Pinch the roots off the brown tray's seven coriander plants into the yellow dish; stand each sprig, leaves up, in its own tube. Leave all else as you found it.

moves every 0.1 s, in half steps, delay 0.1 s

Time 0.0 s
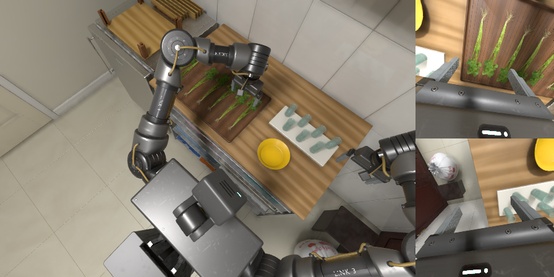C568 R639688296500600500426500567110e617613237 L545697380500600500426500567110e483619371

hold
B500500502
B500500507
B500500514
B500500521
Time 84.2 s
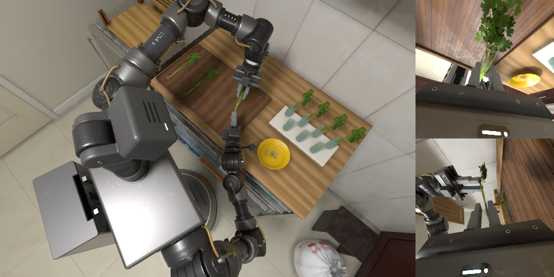C568 R534700362507500600500600500015e547718234 L542699382486593467592500460018e492615412

hold
R500500500500500500497
hold
R500500500500500500497
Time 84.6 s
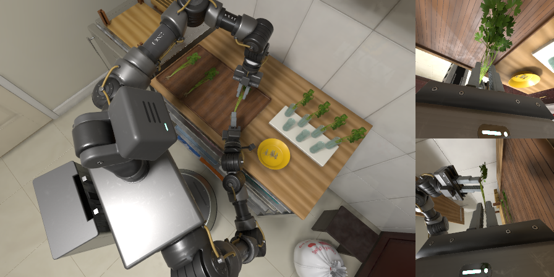C568 R533700362507500600500600500008e547718233 L542699382486593467592500460018e492615412

hold
hold
R500500500
hold
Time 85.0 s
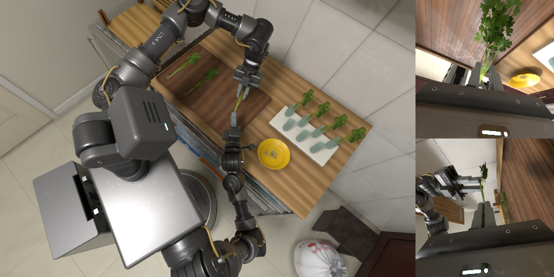C568 R534700362507500600500600500003e547718233 L542699382486593467592500460018e492615412

hold
hold
R496500494 L500500504
R495500485 L505498508502502501500
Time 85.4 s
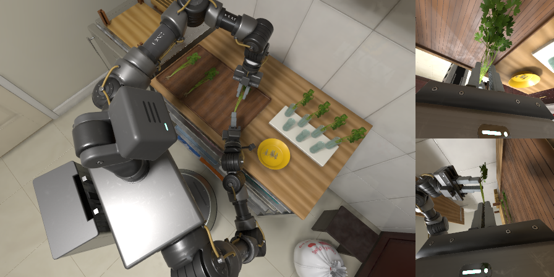C568 R534700362507500600500600500003e547718233 L542699382486593467592500460018e492615412

R495502468496500494500 L518494509505506498500
R502504456492502486500 L533490502513514494500
R517506453484504475500 L551482483521524489500
R538510456477506464500 L564476460529532485500
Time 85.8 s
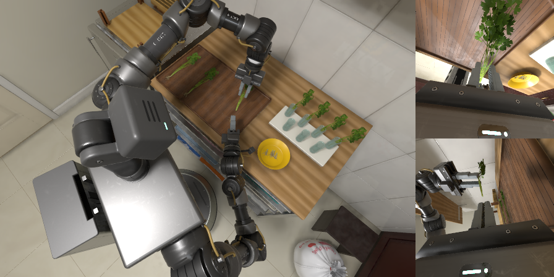C568 R533701357507502600504600497003e547718229 L545699384486595471590500457018e495613409

R551512459470506455500e550470474 L573470446534538478500
R557514457467506451500e556464476 L579470442533540474500
R557514457464504453500 L580468440533542469500
R557514457462500452500 L582468441529544468500
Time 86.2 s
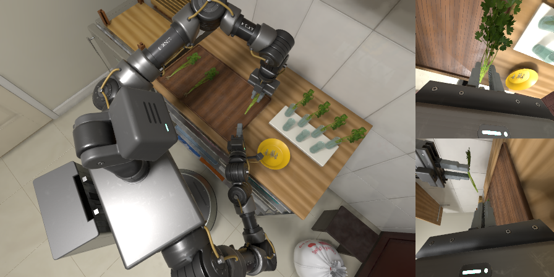C568 R540703349513515598527594482003e555713223 L557694376492599491579500439018e506605395

R556514459462496454500 L580468440528542466500
R557514457461494456500 L582470441524542464500e520468441
R558516458460492459500 L582474441523542462500
R559516456458490459500 L581478443521542461500
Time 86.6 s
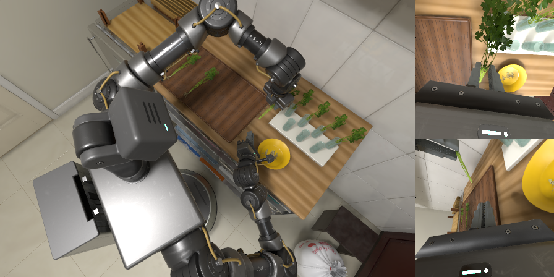C568 R553706340521536591559570459003e569702219 L576687363518598512555500416018e512599382

R559516456457488461500 L581484443515542459500
R557516457458486465500 L582490445513542458500
R555514461460486470500 L582496447510542457500
R551514461461484473500 L582502445507542458500
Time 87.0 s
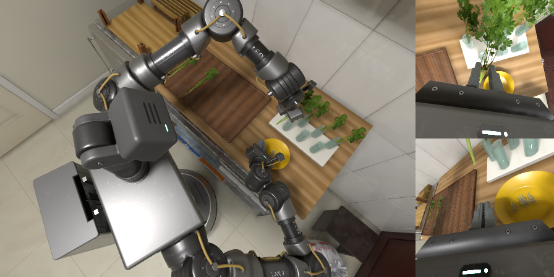C568 R565709331527553580578537449003e584681219 L592684351547587514528500404018e515598375

R545514465466484477500 L582504445503544456500
R537512469470486483500 L582502447501542458500e510548519
R531510475475488486500 L575502453498538459500e509552521
R526508482478488490500 L567500457494534464500e508552518
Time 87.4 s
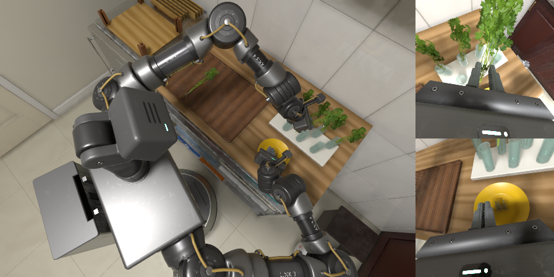C568 R574711324530565570587512452003e591665222 L609684340572569500499501400018e517605377

R520506486484490492500 L558502464493532467500
R512504490488494493500 L552500470493528472500
R507502494 L541500477494522476500
L533500480494518481500
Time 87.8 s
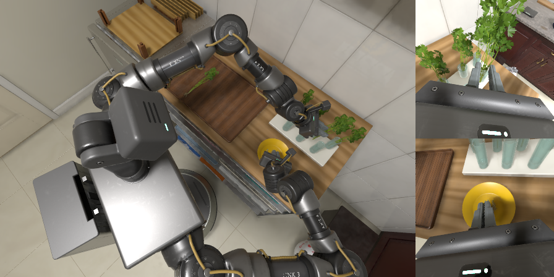C568 R578712321530571564590501457003e593660223 L621684332583552481478500402018e519615379

L525502486497514486500
L517500489497510490500e506532502
L508500495e502524505
L503500499e500514504
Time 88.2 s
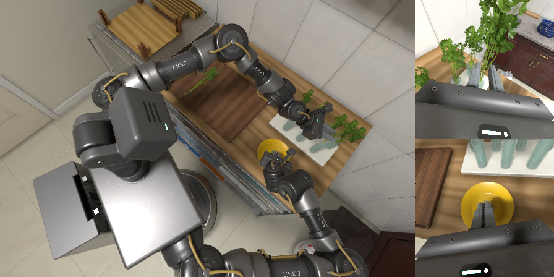C568 R579713321530572563590500457003e593659224 L626684329586543471468501405018e521623379

Le500500500
hold
hold
hold
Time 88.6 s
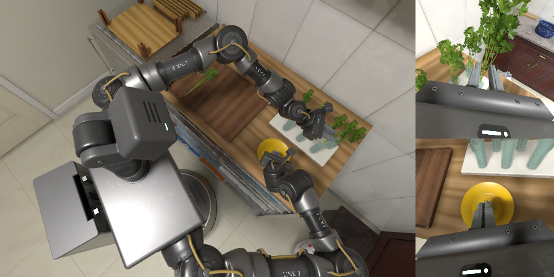C568 R579712321530572563590500457003e593659224 L627684329586542471468500405018e521624380

hold
R500500500
hold
hold
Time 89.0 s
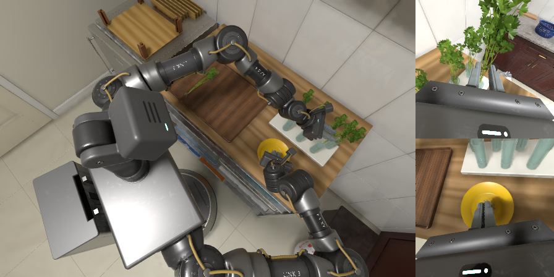C568 R579713321530572563590500457003e593659224 L627684329586542471468500405018e521624380

hold
hold
hold
R498512499 L500518500
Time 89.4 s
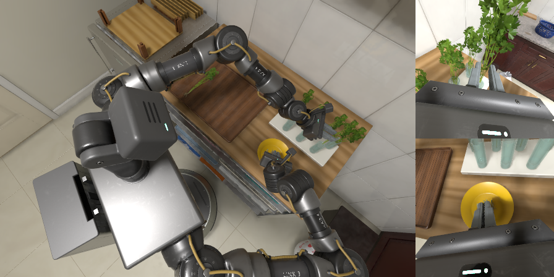C568 R579713321530572563590500457003e593659224 L627684328586542471468500405018e521624380

R498526499 L500538500
R500538500e492528486 L500558500498500499500
R500540500 L500562500e502566507
R500538500500498500500e493518491 L500560500e500564504
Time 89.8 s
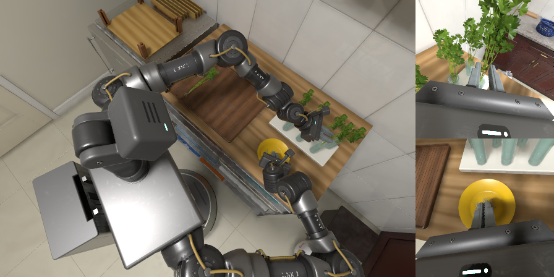C568 R579716321530572563590500457003e592663222 L627689329586542471468500405018e521629379

R498534499e488530485 L497552501e500550500
R500524500e488528487 L500536500e502532494
R499520497500500500519e489526489 L498530499502500501519
R500510500
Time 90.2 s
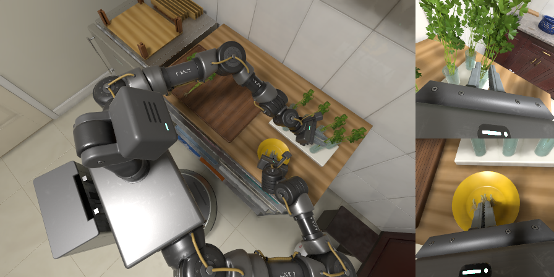C568 R578724321529572563591500458003e590668220 L627701329586542470468500405018e521639379

L500506500500500500500
hold
hold
hold
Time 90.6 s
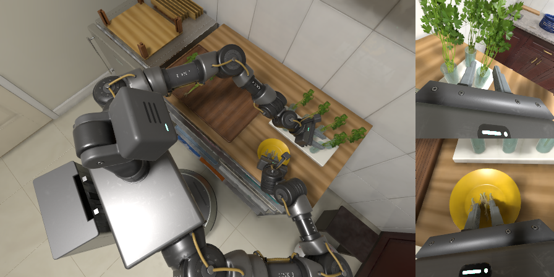C568 R579725321529572563591500458022e589670219 L627703329586542471468500405037e522641379

hold
hold
hold
R495486490 L480492508
